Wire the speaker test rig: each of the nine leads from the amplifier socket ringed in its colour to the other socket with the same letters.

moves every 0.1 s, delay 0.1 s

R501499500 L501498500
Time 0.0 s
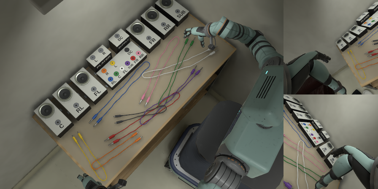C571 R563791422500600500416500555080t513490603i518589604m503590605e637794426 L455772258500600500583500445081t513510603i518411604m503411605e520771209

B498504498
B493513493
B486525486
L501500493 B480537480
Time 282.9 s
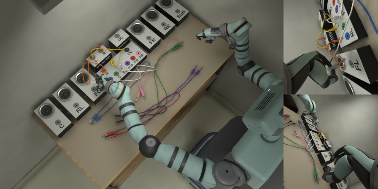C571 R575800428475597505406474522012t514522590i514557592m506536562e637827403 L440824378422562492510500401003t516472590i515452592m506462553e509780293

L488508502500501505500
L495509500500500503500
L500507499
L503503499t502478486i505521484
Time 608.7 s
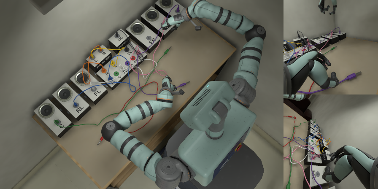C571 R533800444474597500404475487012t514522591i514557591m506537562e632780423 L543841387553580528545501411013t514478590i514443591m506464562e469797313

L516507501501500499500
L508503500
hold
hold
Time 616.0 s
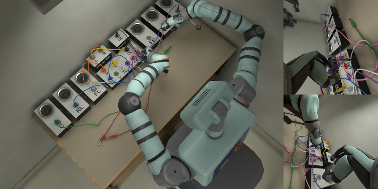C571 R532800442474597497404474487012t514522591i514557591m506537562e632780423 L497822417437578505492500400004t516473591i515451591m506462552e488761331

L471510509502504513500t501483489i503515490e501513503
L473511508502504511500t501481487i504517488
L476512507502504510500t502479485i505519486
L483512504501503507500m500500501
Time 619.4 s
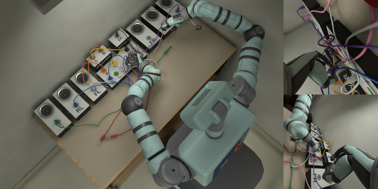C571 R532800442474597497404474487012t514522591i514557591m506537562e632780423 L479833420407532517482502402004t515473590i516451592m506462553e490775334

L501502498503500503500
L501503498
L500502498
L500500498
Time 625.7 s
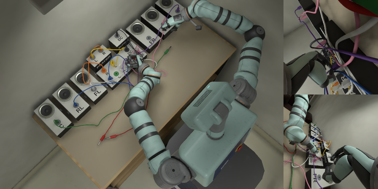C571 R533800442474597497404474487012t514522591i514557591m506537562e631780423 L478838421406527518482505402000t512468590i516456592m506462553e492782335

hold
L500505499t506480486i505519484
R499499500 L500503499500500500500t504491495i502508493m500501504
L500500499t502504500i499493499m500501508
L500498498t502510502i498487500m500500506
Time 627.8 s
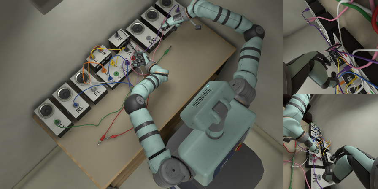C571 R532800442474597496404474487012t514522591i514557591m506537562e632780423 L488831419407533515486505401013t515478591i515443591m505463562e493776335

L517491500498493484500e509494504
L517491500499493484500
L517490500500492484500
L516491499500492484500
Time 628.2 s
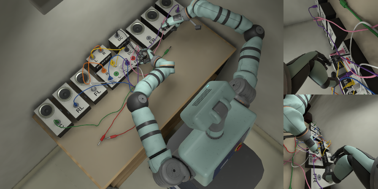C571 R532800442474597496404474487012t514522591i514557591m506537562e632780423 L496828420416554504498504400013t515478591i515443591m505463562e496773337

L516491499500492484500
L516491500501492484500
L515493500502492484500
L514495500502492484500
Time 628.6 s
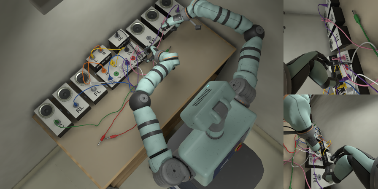C571 R532800442474597496404474487012t514522591i514557591m506537562e631780423 L504825420432573495511504401013t515478591i515443591m505463562e498772338

L513498502502492484500
L512502503503492484500
L511505503504492485500
L510506504505492485500
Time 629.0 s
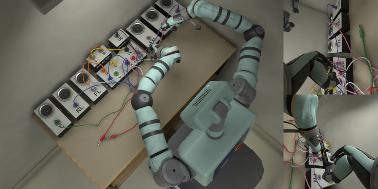C571 R532800442474597496404474487012t514522591i514557591m506537562e631780423 L510825421453588490524503403013t515478591i515443591m505463562e500773338

L510507504505492485500
L510508503505492485500
L510508503506493485500
L509507503507492485500
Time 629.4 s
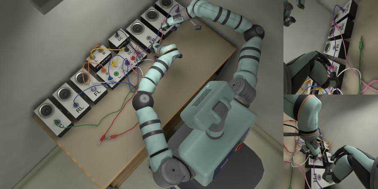C571 R532800442474597496404474487012t514522591i514557591m506537562e631780423 L516830424475597492537502407013t515478591i515443591m505463562e501777339

L509507503507492485500e498507500
L510508503507492485500
L510507503508492486500
L510507503508492486500
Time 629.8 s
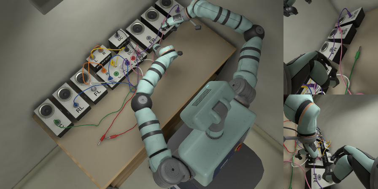C571 R532800442474597496404474487012t514522591i514557591m506537562e631780423 L521834426498600501549501413013t515478591i515443591m505463562e499780338

L509509504508492486500
L508509505509492487500
L507509505510492487500
L506509506510492487500
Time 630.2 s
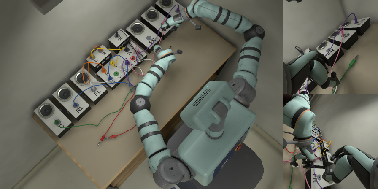C571 R532800442474597496404474487012t514522591i514557591m506537562e632780423 L525838429518597515560501420013t515478591i515443591m505463562e498785337

L506509507511492487500
L507509506511491488500
L507509505510492489500
L506508505510493490500e505513499
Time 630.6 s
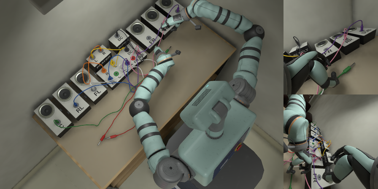C571 R532800442474597496404474487012t514522591i514557591m506537562e631780423 L529843433533588533570500428013t515478591i515443591m505463562e497792336

L504505504508494493500e505507500
L502503502505496495500e504504501
hold
L501498499501500500500
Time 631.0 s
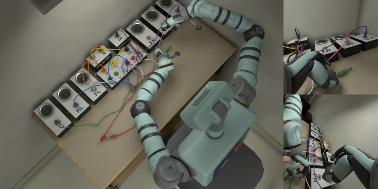C571 R532800442474597496404474487012t514522591i514557591m506537562e631780423 L531846436540580545576499435013t515478591i515443591m505463562e498796335

hold
hold
hold
L502503501500499500500
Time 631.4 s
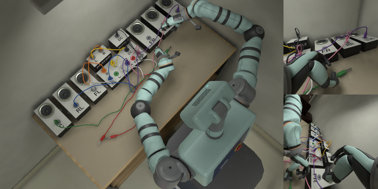C571 R532800442474597496404474487012t514522591i514557591m506537562e631780423 L531846437540579546576500435013t515478591i515443591m505463562e499796335

L505507505e518500506
L509512509501498500500e528500508
L509511509e530504507
L505505504e518504503
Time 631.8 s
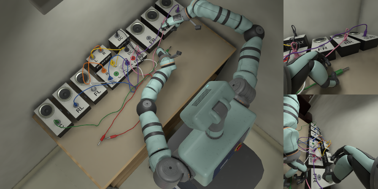C571 R532800442474597496404474487012t514522591i514557591m506537562e632780423 L534850440539579547577500436013t515478591i515443591m505463562e505796337

L501500499
hold
hold
L500498498
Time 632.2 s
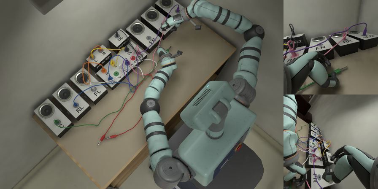C571 R532800442474597496404474487012t514522591i514557591m506537562e631780423 L534851441539579547577500436013t515478591i515443591m505463562e509797338

hold
B500497500
B500489500
B500483500
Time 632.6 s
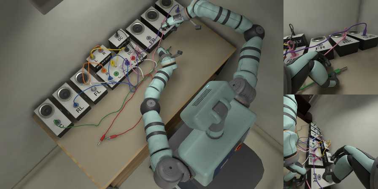C571 R533800443474597496404474487012t514522591i514557591m506537562e632780424 L535851442539579548577500436013t515478591i515443591m505463562e510797338

B500486500
hold
hold
hold
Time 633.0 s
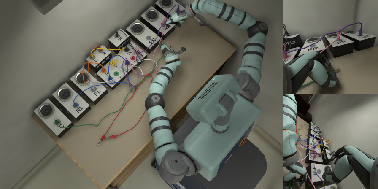C571 R537801448474596496404474487012t514522591i514557591m506537562e635780427 L539852446539579547577500436013t515478591i515443591m505463562e513797342

hold
hold
hold
hold
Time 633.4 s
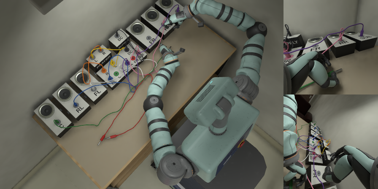C571 R536800446474597496404474487012t514522591i514557591m506537562e635780427 L538851445539579547577500436013t515478591i515443591m505463562e513797342

hold
hold
R500498498 L498501496
L497506494
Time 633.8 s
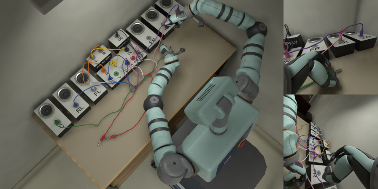C571 R536800446474597496404474487012t514522591i514557591m506537562e635780427 L538851445539579548577500436013t515478591i515443591m505463562e513797342

L496509493500499500500
L496510493
L498508494
L499504496
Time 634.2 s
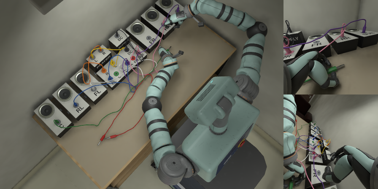C571 R536800446474597496404474487012t514522591i514557591m506537562e635780427 L536856443538579548578500437013t515478591i515443591m505463562e511800341

hold
hold
Lm501500500
hold
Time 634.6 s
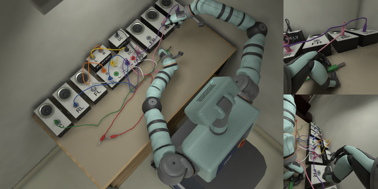C571 R536800446474597496404474487012t514522591i514557591m506537562e635780427 L536857443538579548578500437013t515478591i515443591m505463562e511801341

hold
L501499497m500500501
hold
hold
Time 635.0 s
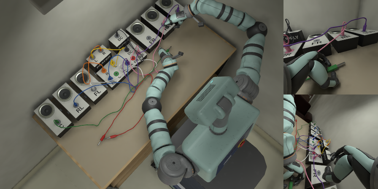C571 R536800446474597496404474487012t514522591i514557591m506537562e635780427 L536857443538579548578500437012t515478591i515443591m506463562e511801341

hold
hold
Lt500495500i500505500
hold
Lt500496500
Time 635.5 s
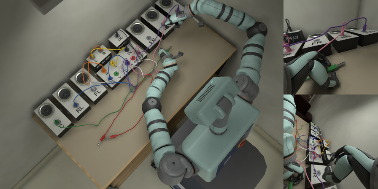C571 R536800446474597496404474487012t514522591i514557591m506537562e635780427 L536857442538579548578500437011t515477591i515444591m505463562e511801341

Li500505500
Lt500499500i500499500
Lt500499500i500499500
Lt500498500
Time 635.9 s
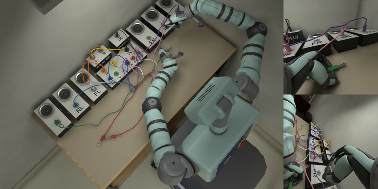C571 R536800446474597496404474487012t514522591i514557591m506537562e635780427 L536857443538579548578500437005t515473591i515448592m506464562e511801341

Lt500497500
Lt500497500
Lt500499500
Lt501493495i502509496m500500499
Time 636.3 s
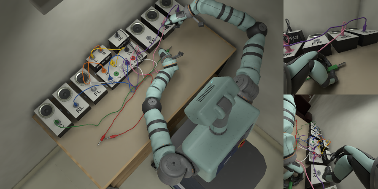C571 R536800446474597496404474487012t514522591i514557591m506537562e635780427 L536857442538579548578500437004t515471591i515446592m505463562e511801341

Lt502485490i503516491m500500497
Lt503480486i504520487
Lt503483489i503517490m500500497
Lt502486492i502514492m500500497
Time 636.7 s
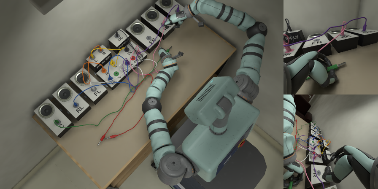C571 R536800446474597496404474487012t514522591i514557591m506537562e635780427 L536857443538579548578500437002t515470590i516448591m506463560e511801341

Lt501490495i501510495
Lt501492496i502509496m500500497
hold
Lm500500498
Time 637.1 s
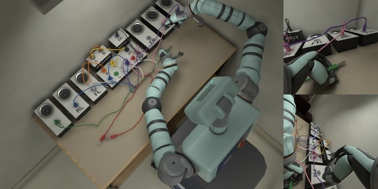C571 R536800446474597496404474487012t514522591i514557591m506537562e635780427 L536857443538579548578500437001t515469590i515448591m506463557e511801341

L500497498m500500498
L500495498
L500492497
L500487497t501491495m500499499
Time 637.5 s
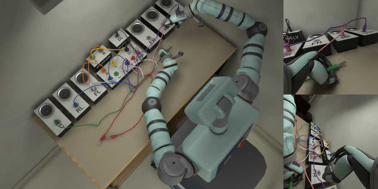C571 R536800446474597496404474487012t514522591i514557591m506537562e635780427 L536857443538579548578500437001t515470590i516448591m506463554e511801341

L498481496499500501500
L495477494497501502500
L491474490495502504500e485479501
L486473487492503507500
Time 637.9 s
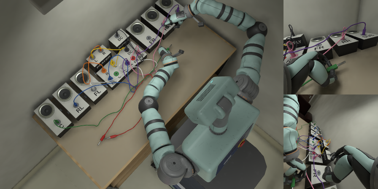C571 R536800446474597496404474487012t514522591i514557591m506537562e635780427 L535850441537581546577500437002t515470590i516448591m506462553e506797340

L482473485489503510500t501490494i501510494m500500499
L480473483487504511500t501488493i502512493
L478473481487504511500t502486492i503514492
L478473481487504512500t502484490i503516490
